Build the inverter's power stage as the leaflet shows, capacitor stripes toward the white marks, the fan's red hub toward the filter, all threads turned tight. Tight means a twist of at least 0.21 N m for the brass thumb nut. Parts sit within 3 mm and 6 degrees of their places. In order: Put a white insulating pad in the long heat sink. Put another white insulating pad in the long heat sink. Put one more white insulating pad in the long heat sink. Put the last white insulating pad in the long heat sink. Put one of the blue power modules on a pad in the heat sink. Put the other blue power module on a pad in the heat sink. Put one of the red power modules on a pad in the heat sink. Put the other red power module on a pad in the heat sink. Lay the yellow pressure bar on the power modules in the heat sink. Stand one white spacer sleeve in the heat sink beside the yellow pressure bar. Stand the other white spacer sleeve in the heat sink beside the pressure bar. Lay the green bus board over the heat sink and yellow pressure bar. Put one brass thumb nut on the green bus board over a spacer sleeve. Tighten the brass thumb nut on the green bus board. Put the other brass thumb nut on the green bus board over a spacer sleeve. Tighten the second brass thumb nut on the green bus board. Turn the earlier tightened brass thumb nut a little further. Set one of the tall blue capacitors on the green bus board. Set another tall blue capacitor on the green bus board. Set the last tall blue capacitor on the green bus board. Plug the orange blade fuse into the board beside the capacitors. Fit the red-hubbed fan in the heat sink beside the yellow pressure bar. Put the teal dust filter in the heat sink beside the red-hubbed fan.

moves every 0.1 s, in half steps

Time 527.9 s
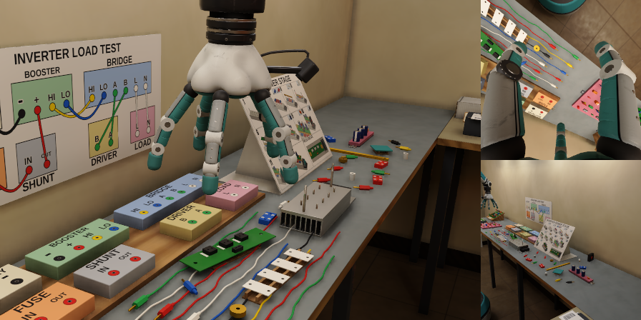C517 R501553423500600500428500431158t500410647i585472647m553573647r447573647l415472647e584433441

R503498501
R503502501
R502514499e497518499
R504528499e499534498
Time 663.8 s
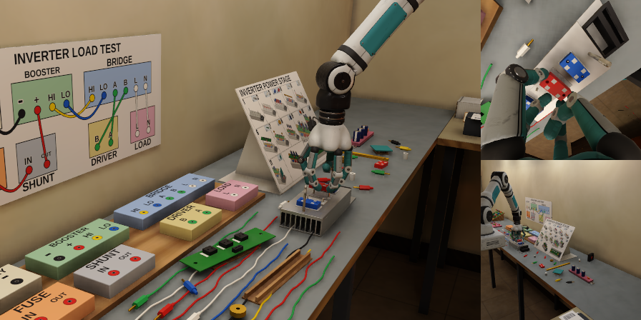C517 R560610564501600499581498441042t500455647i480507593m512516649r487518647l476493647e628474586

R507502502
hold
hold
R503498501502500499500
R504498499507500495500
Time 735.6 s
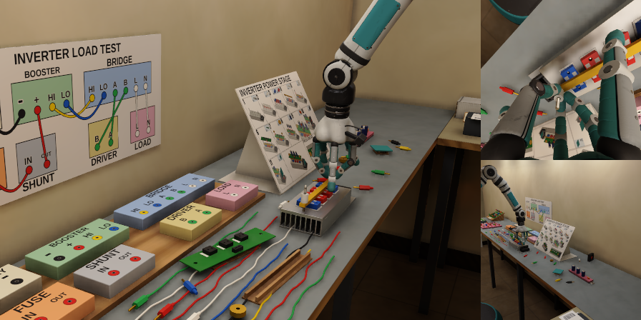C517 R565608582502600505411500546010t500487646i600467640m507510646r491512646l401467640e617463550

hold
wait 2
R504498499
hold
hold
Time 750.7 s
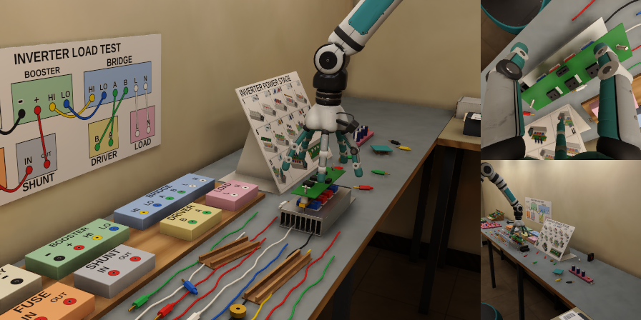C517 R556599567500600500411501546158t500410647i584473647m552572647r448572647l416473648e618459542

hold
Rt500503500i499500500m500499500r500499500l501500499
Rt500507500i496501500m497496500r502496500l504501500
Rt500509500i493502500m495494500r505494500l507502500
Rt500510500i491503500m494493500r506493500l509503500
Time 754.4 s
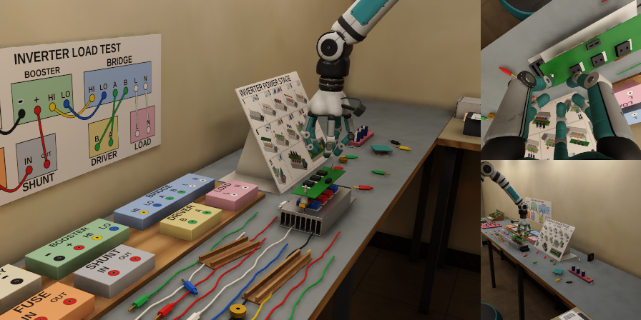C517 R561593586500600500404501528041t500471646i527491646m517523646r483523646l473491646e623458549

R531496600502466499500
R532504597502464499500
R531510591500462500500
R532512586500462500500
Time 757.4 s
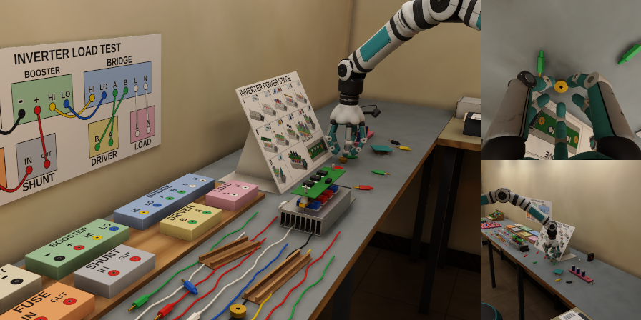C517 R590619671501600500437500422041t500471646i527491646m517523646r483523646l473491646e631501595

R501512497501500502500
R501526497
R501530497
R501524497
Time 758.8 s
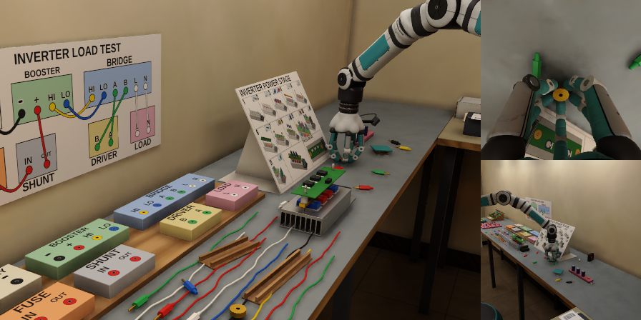C517 R590625671500600500437500422028t500478646i520493646m513518646r487517646l480494646e630505597

Rt500504501i498501501m498497501r502498501l503501501
Rt500504500i498501501
Rt500501500i499500500m500499500r500499500l501500500
Rt500503497i496501497m497496496r503496496l505501496
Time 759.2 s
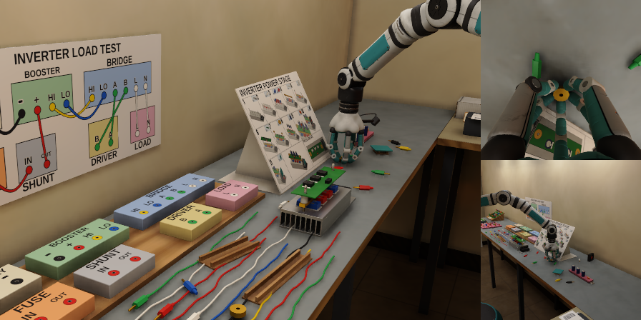C517 R590625671500600500437500422025t500479647i519494647m512517647r488517647l481494647e630505597

Rt500507496i491503495m494492494r506492494l509503494
Rt500508495i490504494m493491494r506491494l510504494
hold
Ri491503495m494491495
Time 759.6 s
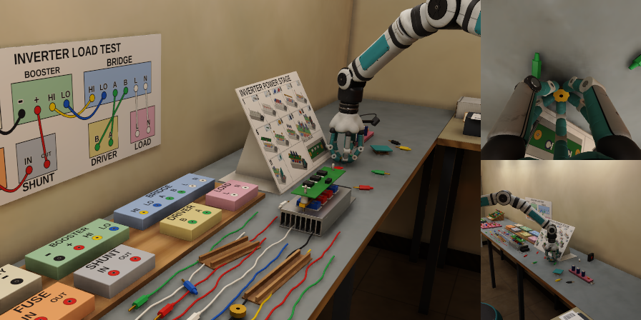C517 R590625671500600500437500422023t500481645i518494645m511516645r489516645l483494645e630505597

Rt500507497
Rm495491495
hold
R501494497
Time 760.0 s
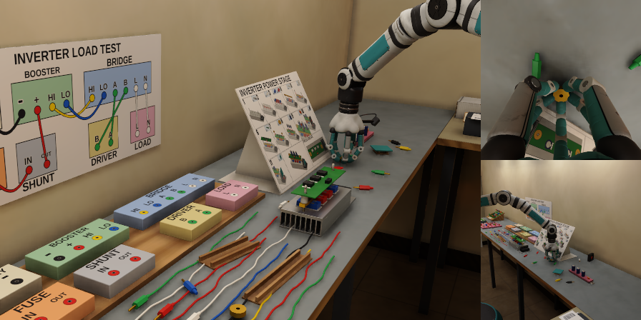C517 R590625671500600500437500422023t500481646i518494645m511516645r489516645l483494645e630505597

R498478494500498500500
R494458490500494500500
R485440474500488500500
R476432456500480500500
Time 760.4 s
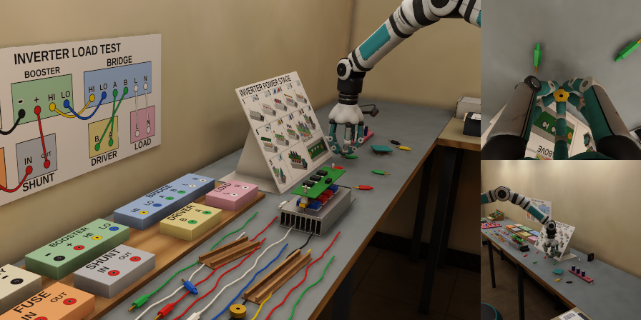C517 R588616667500600500443500418023t500481646i518494645m511516645r489516645l483494645e630499594

R474438433500472500500
R473454416500468500500
R477472408500466500500
R481486407500466500500
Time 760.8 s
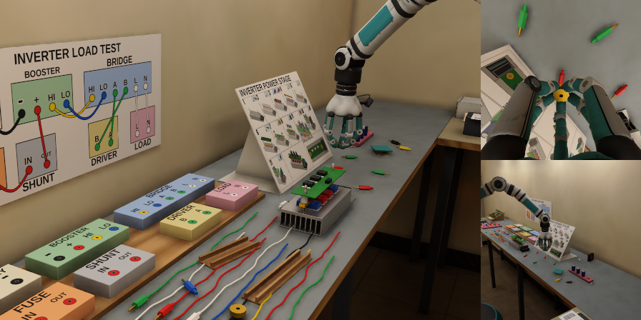C517 R582608650500600501464501407023t500481646i518494645m511516645r489516645l483494645e628483585

R481494409500466500500
R482494410497466499500i492503496l508504495
R481488413497464499500
R479482418500464500500
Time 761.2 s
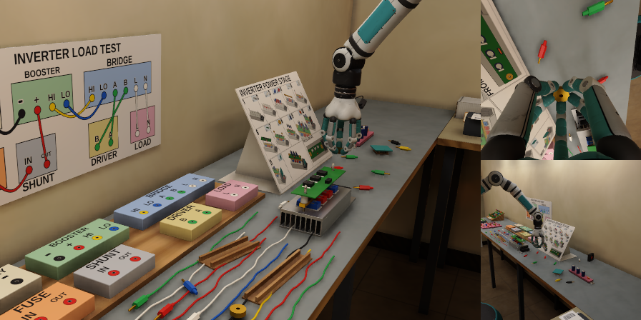C517 R578606631500600500490500401023t500481646i518494645m511516645r489516645l483494645e626474576

R476470423500466500500
R474460429498466501500
R473452431498464501500
R471450432500464500500
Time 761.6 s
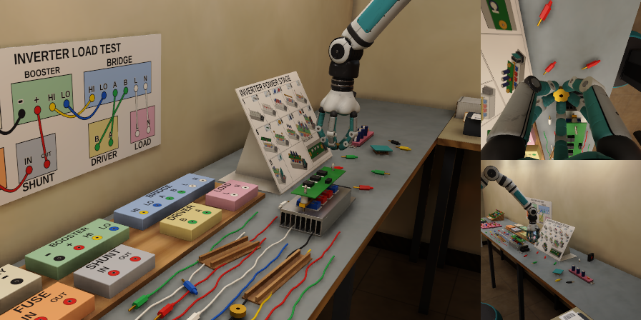C517 R572598615500600501516501401023t500481646i518494645m511516645r489516645l483494645e626465565

R471450427500466500500
R471454421498466501500
R476470413497466499500
R483490408499468498500m495490494r505491495l508503496
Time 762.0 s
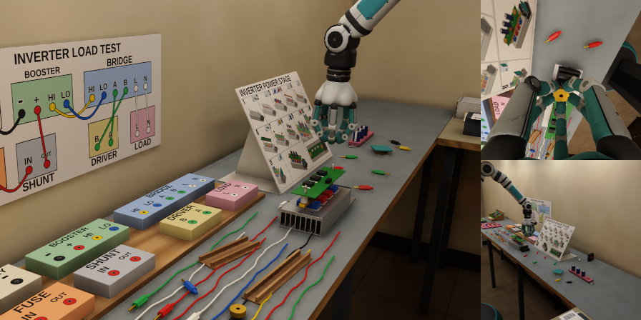C517 R566590597500600500541500409023t500481646i518494645m511516645r489516645l483494645e626458555

R491514416500474500500
R497528428498480501500
R503532452498486501500
R504526473498492501500
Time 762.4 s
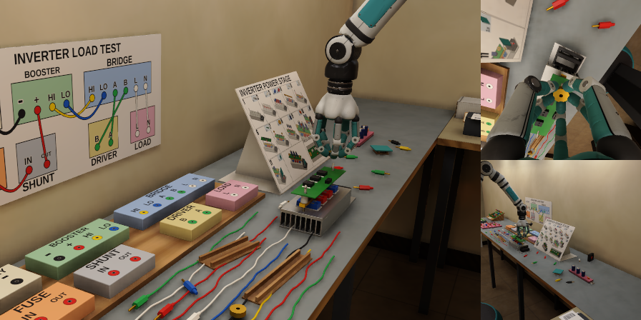C517 R565596584500600500553500415023t500481646i518494645m511516645r489516645l483494645e624457549

R504512488
R503502497
hold
hold
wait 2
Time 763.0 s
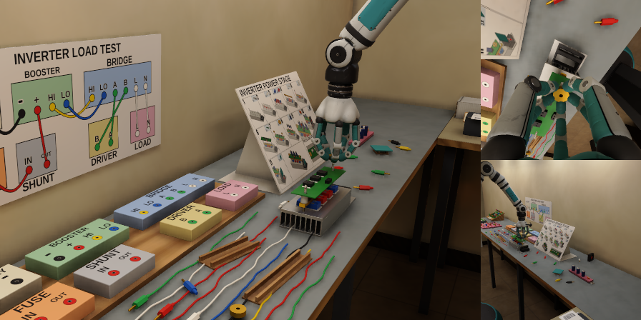C517 R565597583500600500554500416022t500481646i518494645m511516645r489516645l483494645e623457549

R503498503
hold
R505498502
hold
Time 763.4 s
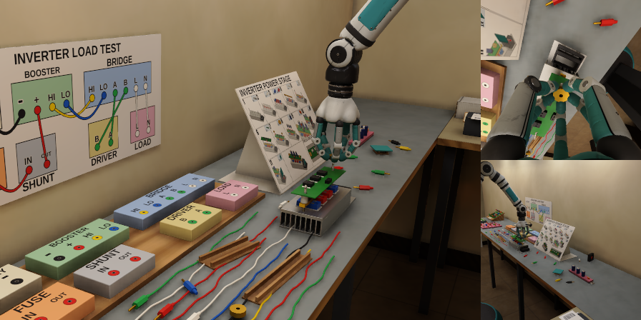C517 R566597583500600500554500416022t500481646i518494645m511516645r489516645l483494645e624457549

hold
R502500499
R502502499503498501500
R504506499505498502500
R504506499
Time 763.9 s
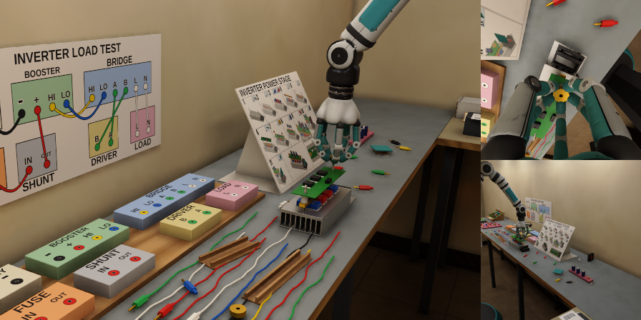C517 R566598583499600502554502416022t500481646i518494645m511516645r489516645l483494645e623457549

R502504499t500508496i493503497m495491495l507503497
R503504501
R503506501
R503508501
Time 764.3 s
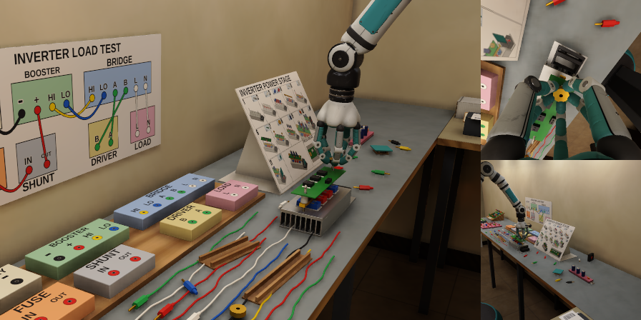C517 R566599583499600502554502416022t500481646i518494646m511516645r489516645l482494646e623458549

R503508501
R503506501
R502506499
R502506499
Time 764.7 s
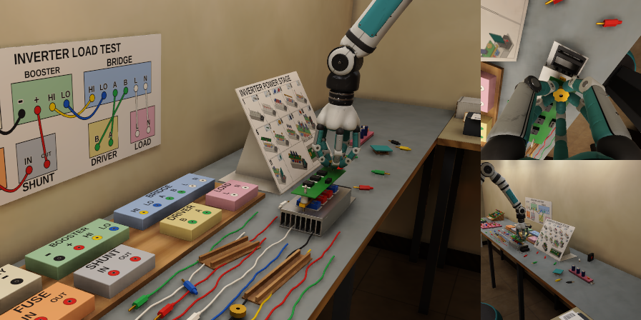C517 R566601583499600502554502416023t500481646i518494646m511516645r489516645l482494646e622459550

R503506501
hold
hold
R503500501497522499500
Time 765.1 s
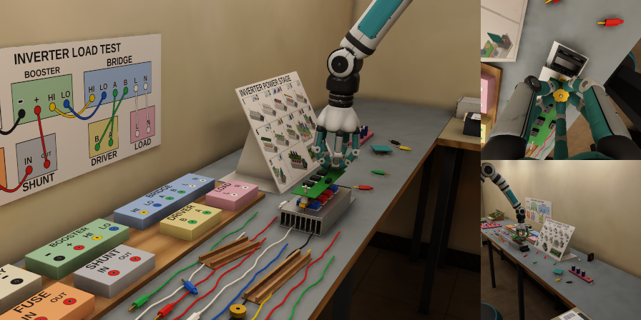C517 R566602583499600502554502416022t500481646i518494646m511516645r489516645l482494646e621459550

R503498501496548500500
R503498501497574499500
R503498501500594500500
R503498501500604500500
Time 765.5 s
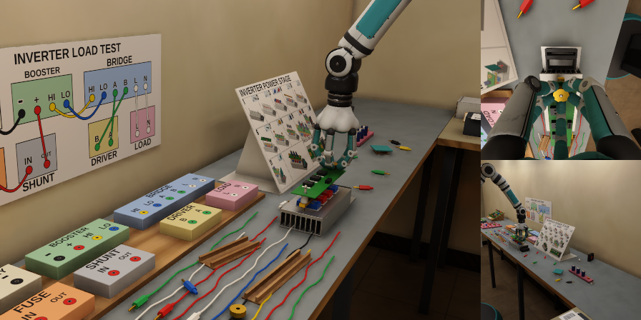C517 R566602583500600500506500400023t500481646i518494646m512516645r489516645l482494646e621460550

R503498501500606500500i493504496r504491495
R503498501500606500500
R502498499501606502500
R502498499501606502500
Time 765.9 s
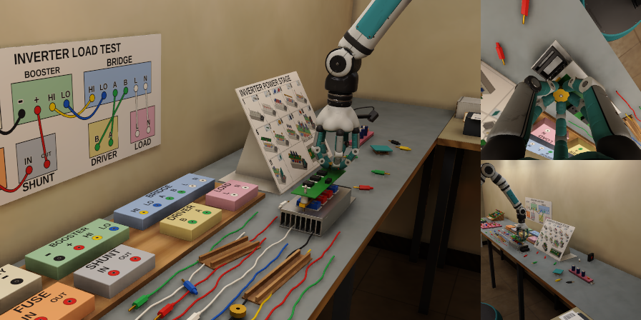C517 R566602583500600501433501426023t500481646i518494646m512516645r489516645l482494646e621460550

R503498501498606501500
R503498501498606501500
R502498499500606500500
R502498499500606500500
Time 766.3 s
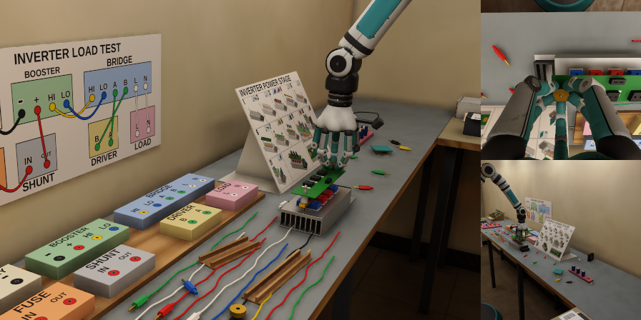C517 R566602583500600500401500486023t500481646i518494646m512516645r489516645l482494646e621460550

R502498499500608500500
R503498501500608500500
R503498501501606502500
R502498499501606502500
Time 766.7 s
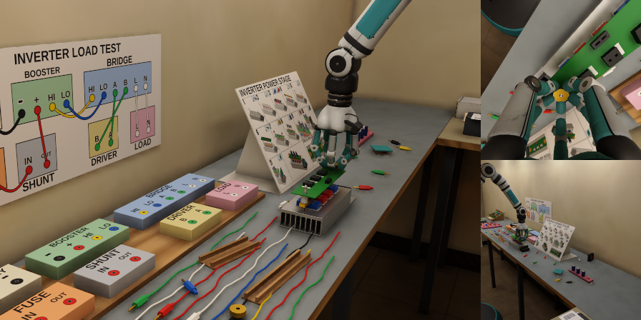C517 R566602583500600500427500568023t500481646i518494646m512516645r489516645l482494646e621460550

R500498500500606500500
R501498502500606500500
R503498501501606502500
R503498501501606502500
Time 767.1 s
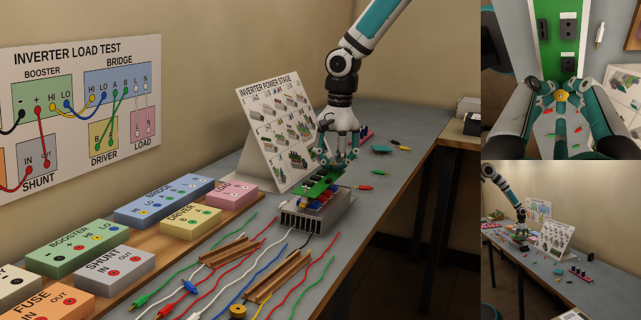C517 R566602583500600500497500600023t500481646i518494645m512516645r489516645l482494646e621460550

R501498502500606500500
R501498502500606500500
R503498501501606502500
R503498501501608502500
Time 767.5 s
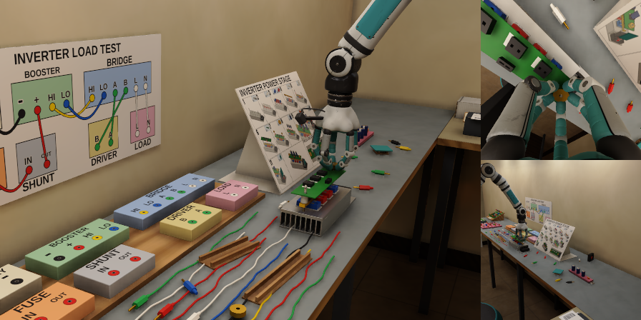C517 R566602583500600500569500572023t500481646i518494645m511516645r489516645l482494646e621460551

R503498501500608500500
R503498501500606500500
R503498501500606500500
R503498501500604500500t500509495m494492495r504490495l508502496
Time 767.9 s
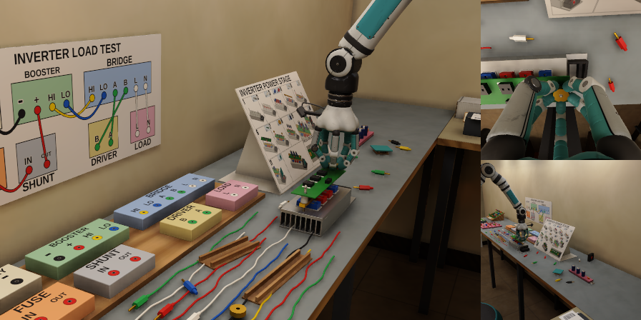C517 R566602583500600500600500500023t500481646i518494645m511516645r489516645l482494646e621460551

R503498501500574500500
R503498501500532500500
hold
hold
